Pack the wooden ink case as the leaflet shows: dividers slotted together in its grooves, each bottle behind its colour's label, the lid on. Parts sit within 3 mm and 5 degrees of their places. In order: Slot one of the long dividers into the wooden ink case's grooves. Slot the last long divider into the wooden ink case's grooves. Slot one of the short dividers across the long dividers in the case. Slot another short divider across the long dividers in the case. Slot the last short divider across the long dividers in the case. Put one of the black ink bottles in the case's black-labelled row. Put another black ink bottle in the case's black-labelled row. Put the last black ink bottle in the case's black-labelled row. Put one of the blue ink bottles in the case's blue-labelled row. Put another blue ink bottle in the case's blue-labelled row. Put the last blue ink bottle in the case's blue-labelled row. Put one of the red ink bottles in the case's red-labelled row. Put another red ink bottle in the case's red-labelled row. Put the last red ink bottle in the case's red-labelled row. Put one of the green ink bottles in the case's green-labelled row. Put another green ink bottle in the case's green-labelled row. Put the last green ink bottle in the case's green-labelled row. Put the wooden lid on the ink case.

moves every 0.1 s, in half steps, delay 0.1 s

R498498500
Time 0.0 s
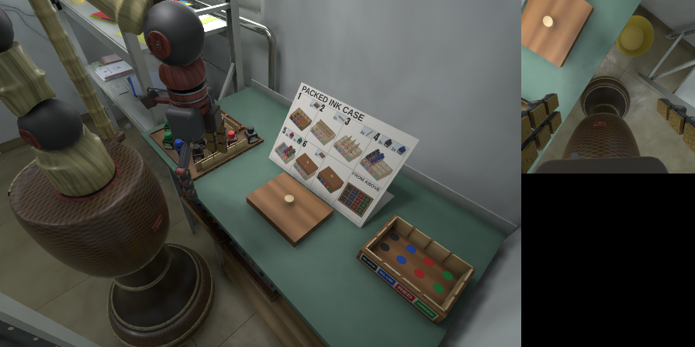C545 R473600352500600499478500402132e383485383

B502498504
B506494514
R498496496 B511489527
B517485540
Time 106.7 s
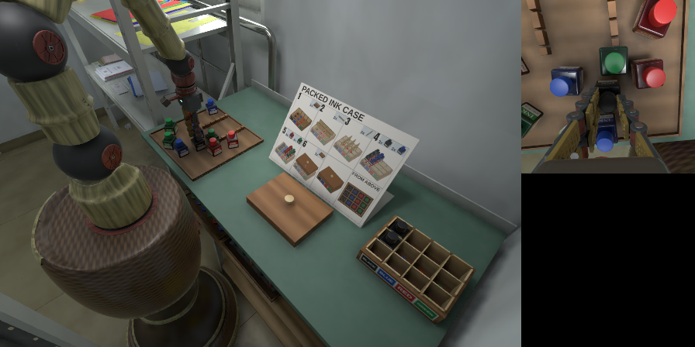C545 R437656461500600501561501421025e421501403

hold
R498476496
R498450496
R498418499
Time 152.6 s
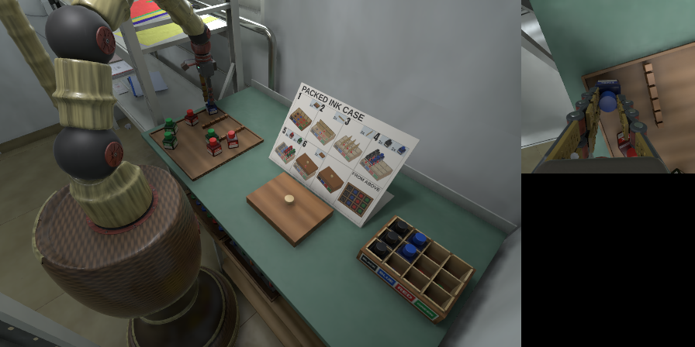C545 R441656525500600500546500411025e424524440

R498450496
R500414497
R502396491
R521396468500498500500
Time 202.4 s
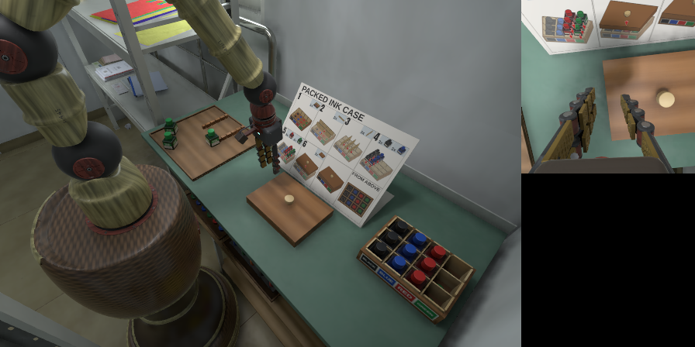C545 R504648413511599507561499421038e439495378

R417498580506500499500
R419496581
R419498578503498500500
R420498579504498498500
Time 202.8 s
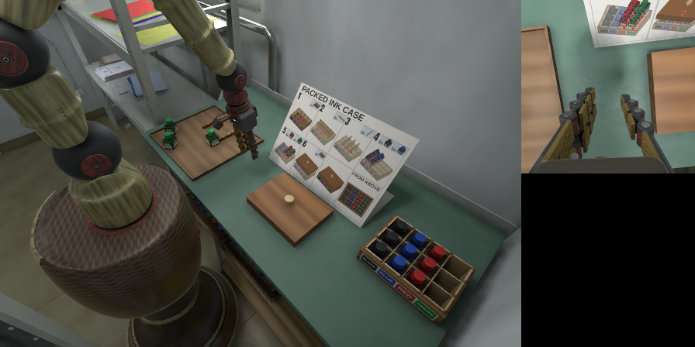C545 R487648430514599509561499421038e431495382

R420498579
R417496580506500499500
R419496581
R419496581504498498500
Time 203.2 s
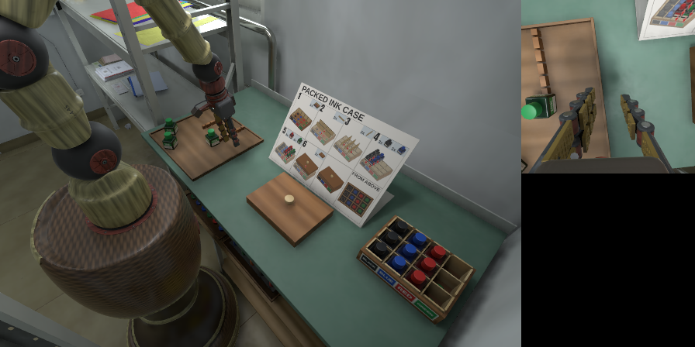C545 R470648448516598511561499421038e425496388

R420498579
R426498572504500501500
R439498559504500501500
R461498538
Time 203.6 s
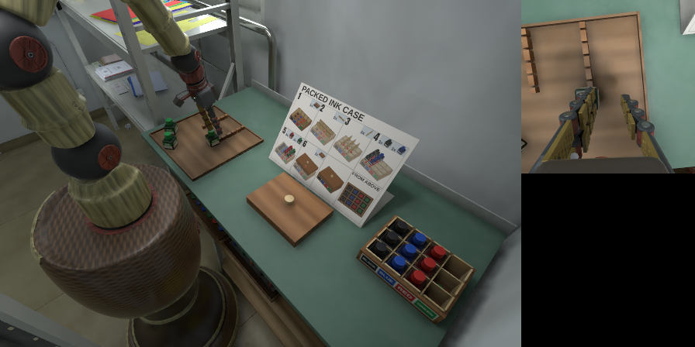C545 R453648464517598512561499421038e420498394

R478496521
hold
R499496502
R500496500
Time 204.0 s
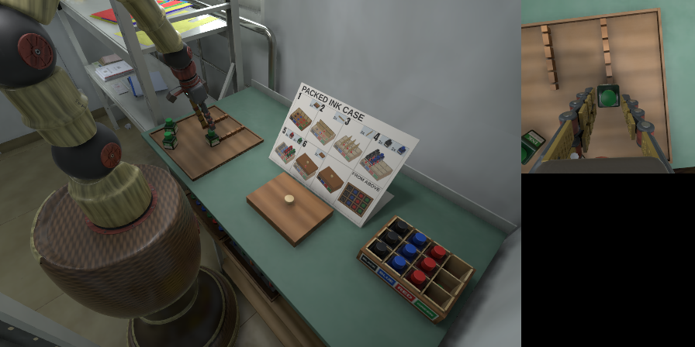C545 R449648468517598513562500421038e419498396

hold
hold
hold
R498498496
R499498494
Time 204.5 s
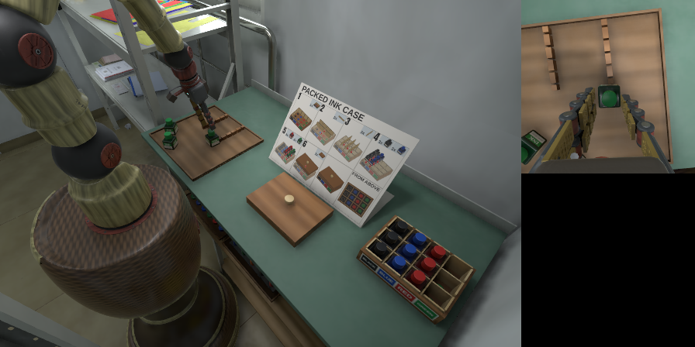C545 R449648468517598513562500421038e419498396

hold
hold
hold
R498512496501500498500e500518503
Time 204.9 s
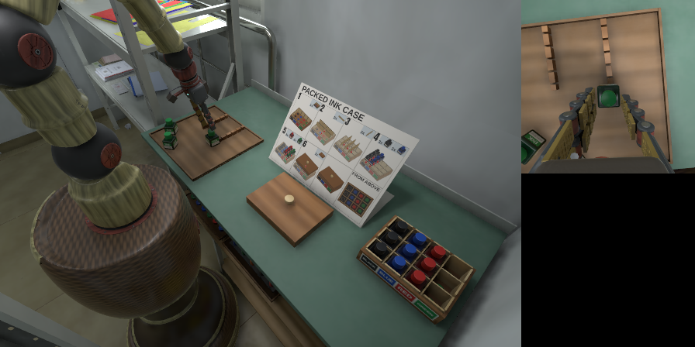C545 R449648468517598513562500421038e419498396

R499528494501498498500
R498532493
R500520500501500498477
R498512499
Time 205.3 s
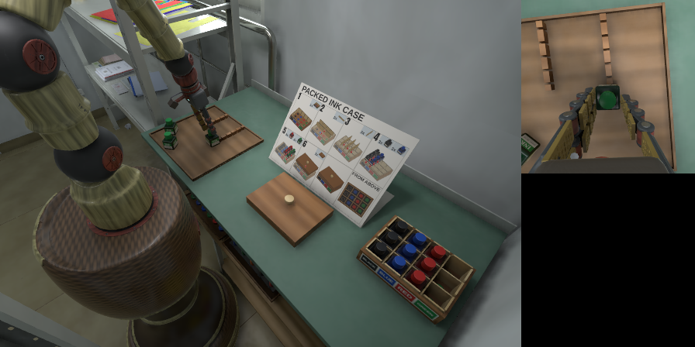C545 R449654467517598514562500422038e420502398

hold
R498498496
hold
hold
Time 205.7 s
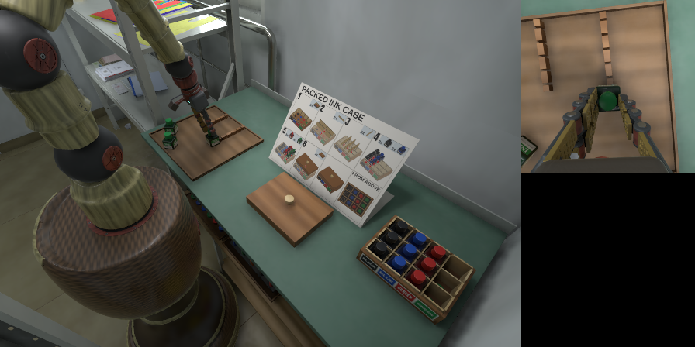C545 R449655467518597514562500422026e420502398

hold
hold
hold
R500474497
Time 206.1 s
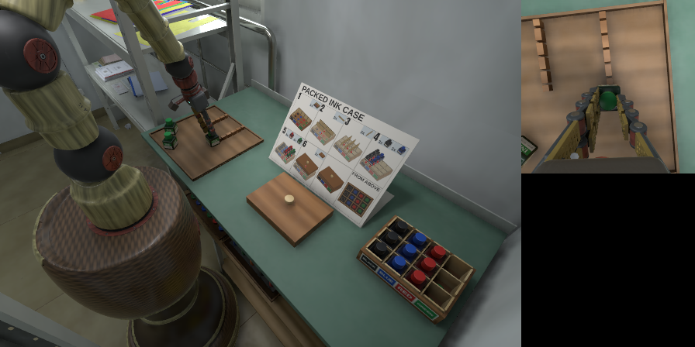C545 R449655467518598514562500421025e420502398

R500448497
R500416497
R503400493
R522402476
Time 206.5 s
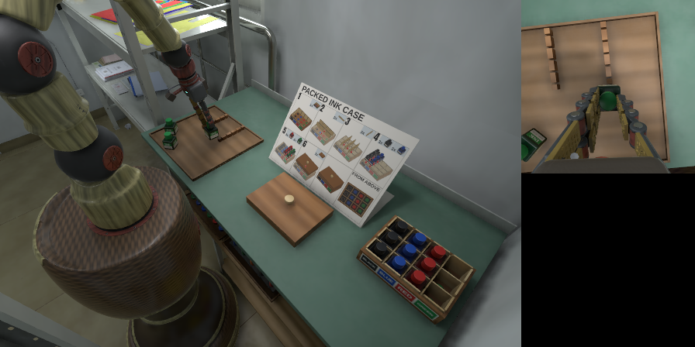C545 R450640467518597514562500422025e417496388

R546422455499500502500
R570456439
R584484429
R587498424498500499500
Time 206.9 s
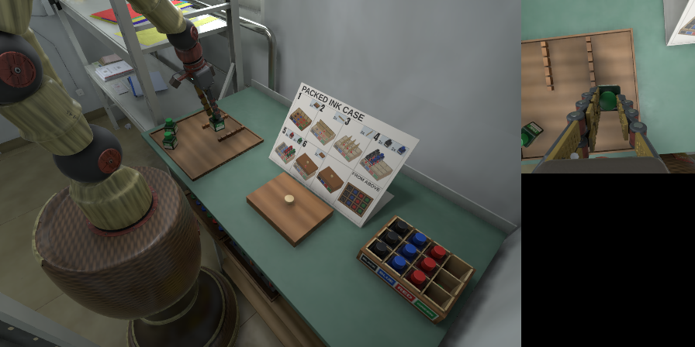C545 R463630456516598515562501422025e417492376

R587500421
R585500420
R585500420498498496500
R587500421
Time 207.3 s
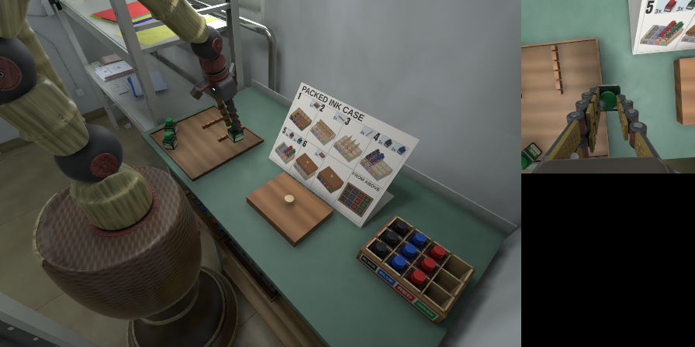C545 R482631440516598515563501422025e419491372

R587500421
R589500422
R588500420498500499500
R588500420
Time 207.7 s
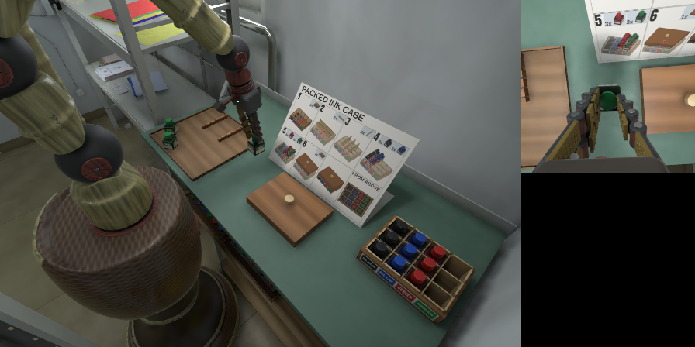C545 R501631424516598515564501423025e426492371

R587500421
R589500422497500497500
R589500422
R590500421
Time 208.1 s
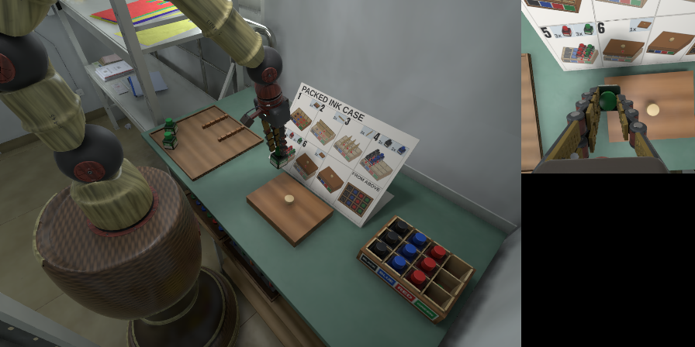C545 R520632408516598514564501423025e435494370

R589500422
R589500422
R589500422498498499500
R590500424
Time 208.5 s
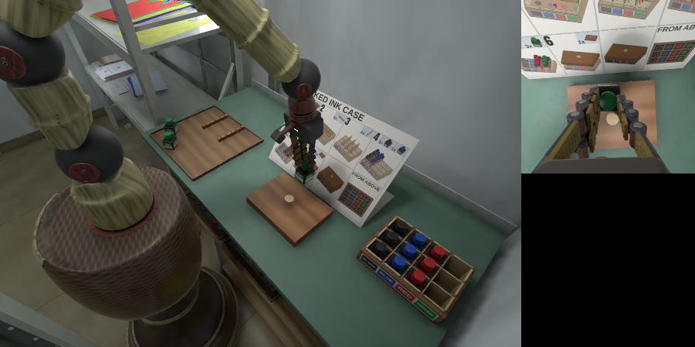C545 R539632392516598514564501424025e448497367

R590500424
R590500424
R592500425
R590500427
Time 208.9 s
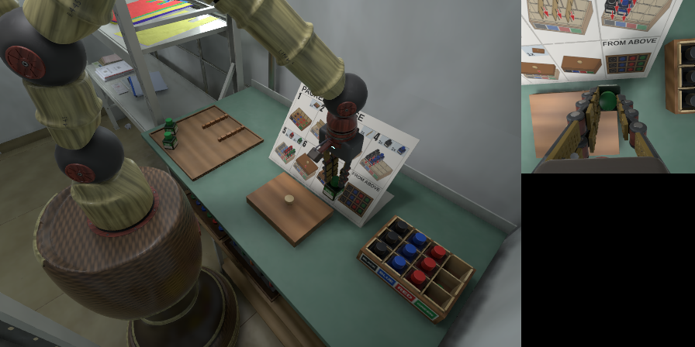C545 R558633376515598514565501424025e462503362

R589500428
R591498429500498497500
R591500429
R591500429
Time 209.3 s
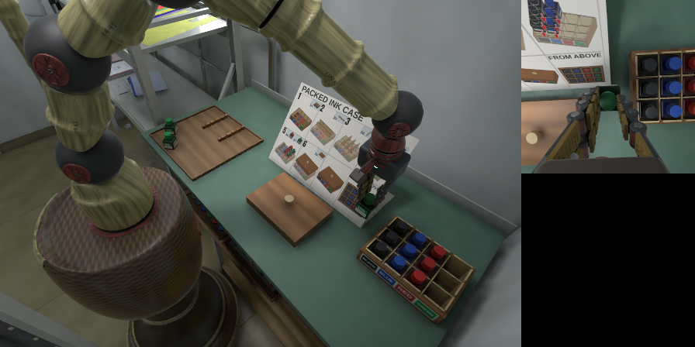C545 R578634361515598514566501425025e476512356

R589500431
R591498432
R591498432497500497500
R591500432
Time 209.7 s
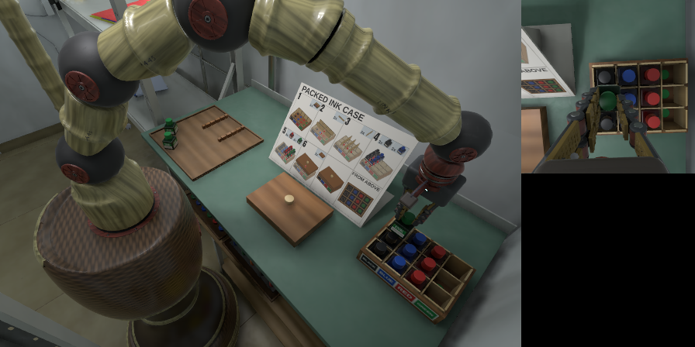C545 R598634346515598514566501425025e491525349

R591500435
R588498440500500497500
R581498445
R562498455
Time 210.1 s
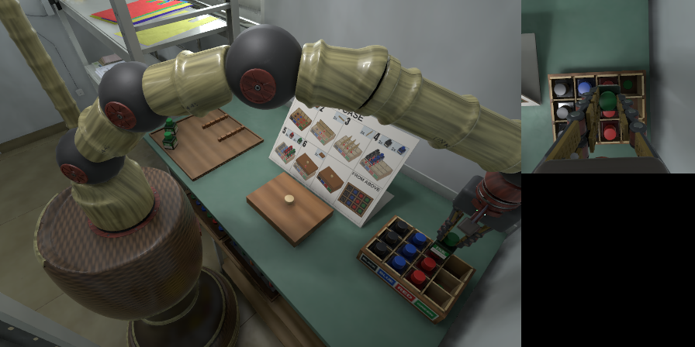C545 R617635332515598514566501425025e505544341

R544498468
R523494485
hold
hold
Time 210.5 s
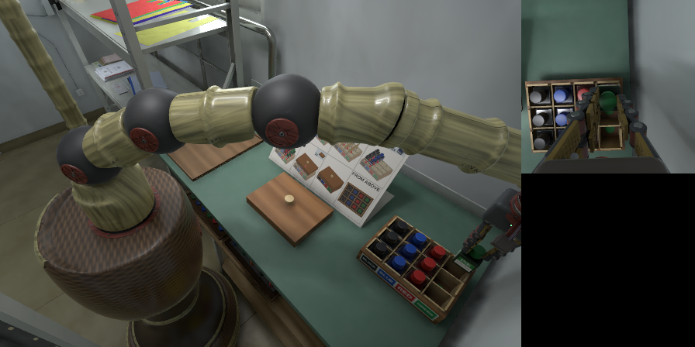C545 R624635328516598514566500425025e510553339

hold
R496498502500498500500
hold
R494500501
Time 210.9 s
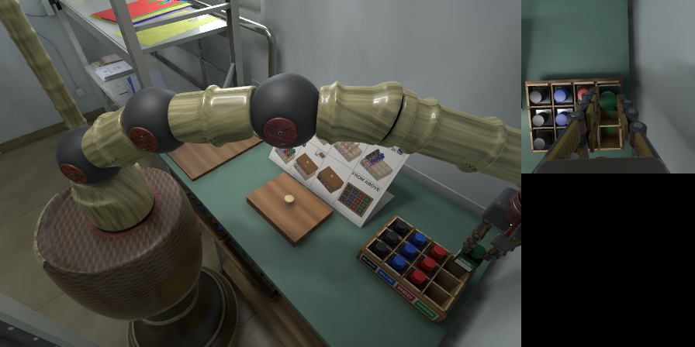C545 R624636328516598514566500425025e510553339

R492506501500498497500
R492516501
R494526501
R496532502
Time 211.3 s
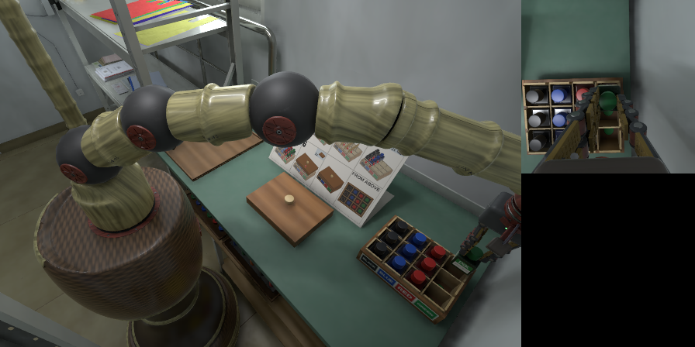C545 R623639328517598514567499426025e509553339

R496528502
R496524502
R496530502
R496538502
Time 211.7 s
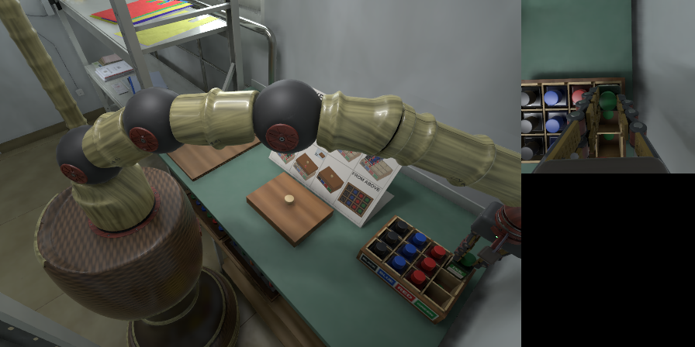C545 R623647328516598514567499426025e510556339

R497538500
R496532502
R494522501
R496510502500500497513
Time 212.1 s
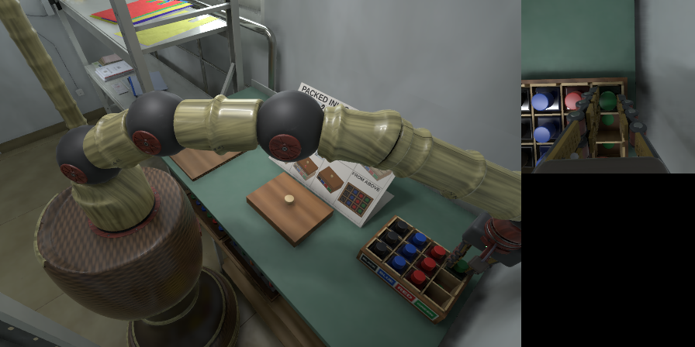C545 R624655328516598514567499426025e511560338

hold
R496498502500500500500
hold
hold
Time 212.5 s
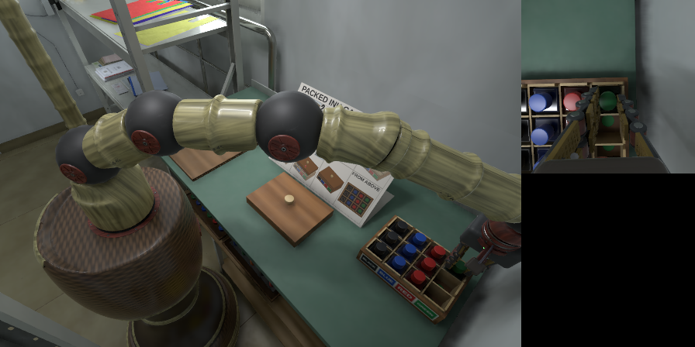C545 R624655328517598514567499426029e511560338

hold
hold
hold
hold
hold
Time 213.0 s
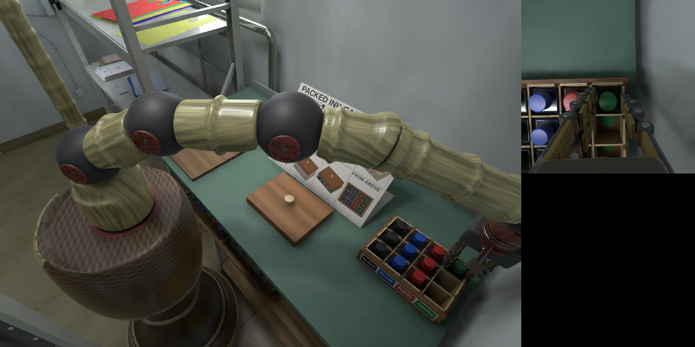C545 R624655328517598514567499426038e511560338

hold
hold
R493494502
R493494505
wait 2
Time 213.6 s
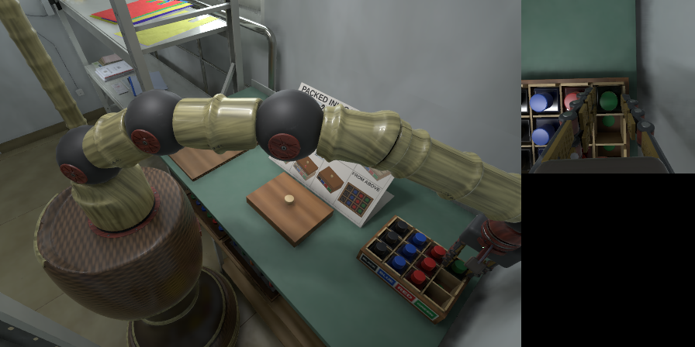C545 R623655328517598514567499426038e511559339

hold
R494492501
R493468502
R488446506
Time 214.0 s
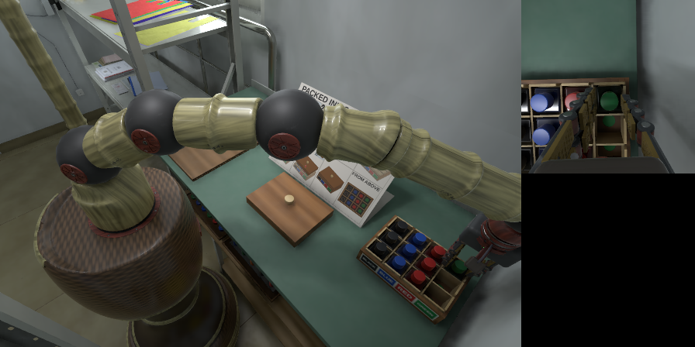C545 R623653328517598514567499426038e511558339

R463448524500496500500
R432470543499494502500
R412484555496492502500
R397490563496492502500
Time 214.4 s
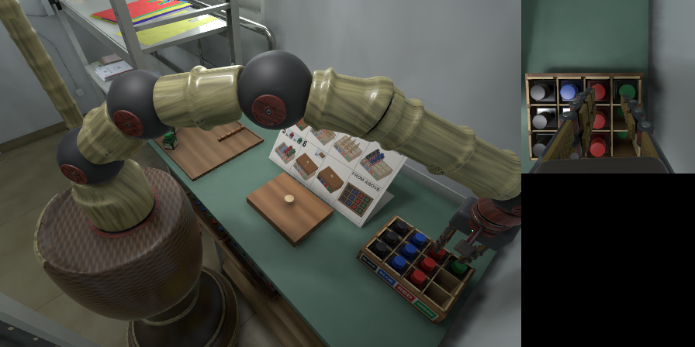C545 R612646336516598513570498428038e502540343

R386496570497492503500
R381498574499490504500
R382498572499490504500
R382498572496490505500
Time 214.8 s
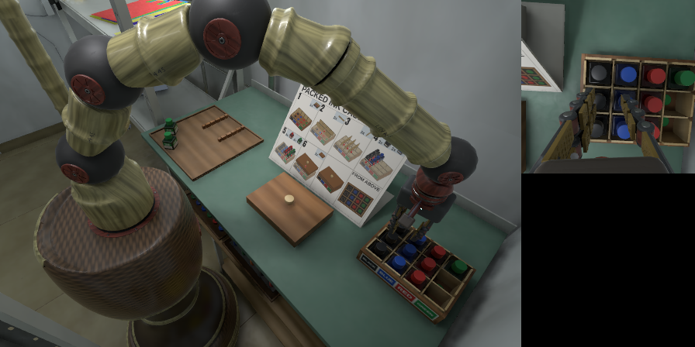C545 R587646351515598512574497433038e487523351

R382500572496490505500
R383498575499490504500
R383498575499490504500
R384498573497490503500
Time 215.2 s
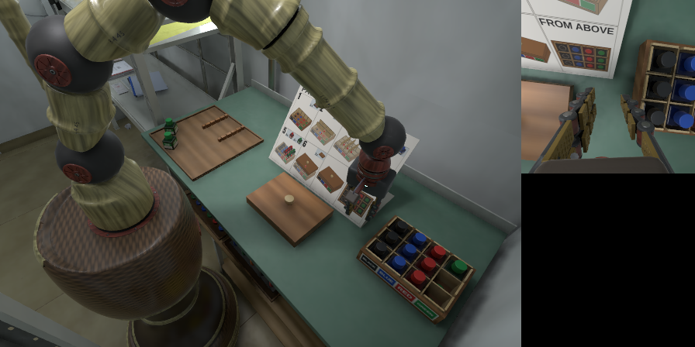C545 R563647366513599511579497439038e472511359

R384498573496490505500
R384498573498490506500
R384500571499490504500
R384500571499490504500
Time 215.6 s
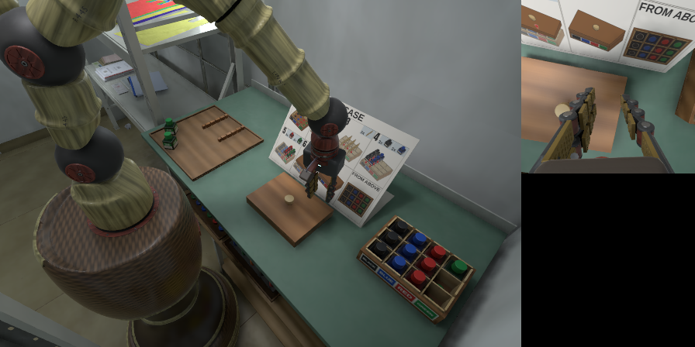C545 R538647382511599509583496444038e457503366

R382498572499490504500
R385498572499490504500
R385500572499490504500
R385500572499490504500
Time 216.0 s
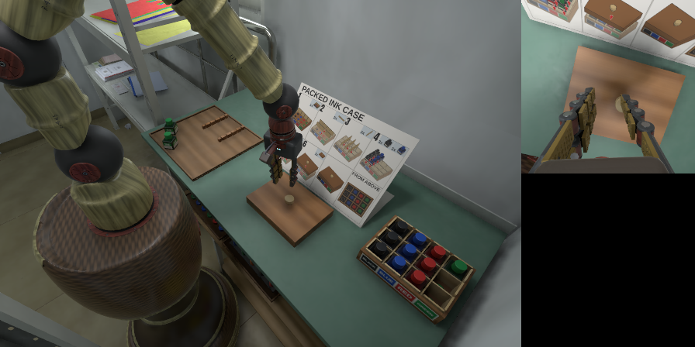C545 R513648397509599508587496451038e443498371

R385498572499490504500
R385498572499490504500
R387498570499490504500
R387498570499490504500
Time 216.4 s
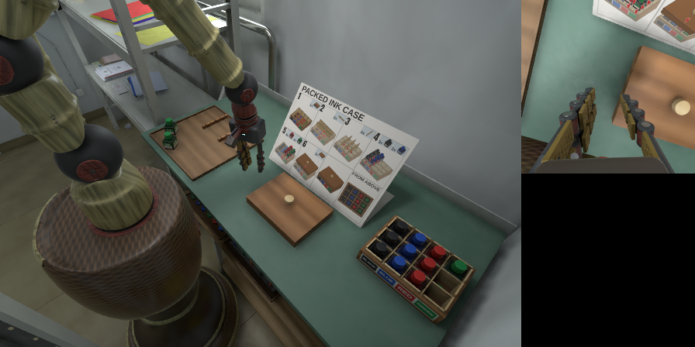C545 R489648413507600506590496457038e430495374

R387498570499490504500
R385498572499490504500
R385498572499490504500
R387498573501490506500
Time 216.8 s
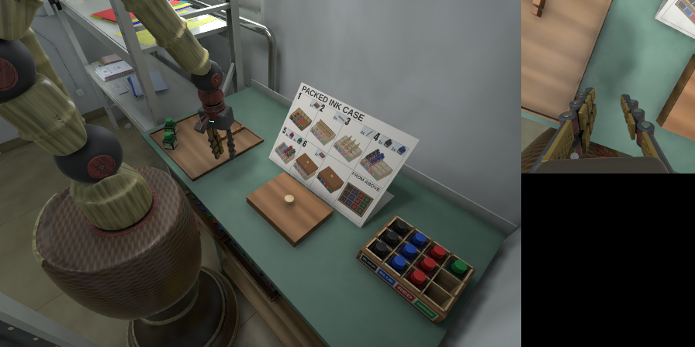C545 R464648428506600504593496464038e422494377

R387498573499490507500
R385498572499490507500
R384498573499490504500
R384498573501490506500
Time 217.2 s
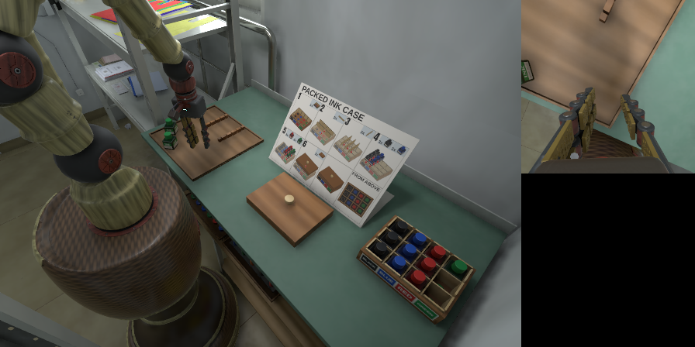C545 R440649443504600502595496471038e416495383

R384498573499490507500
R388498571499490507500
R397498566501492506500
R420496551499494504500
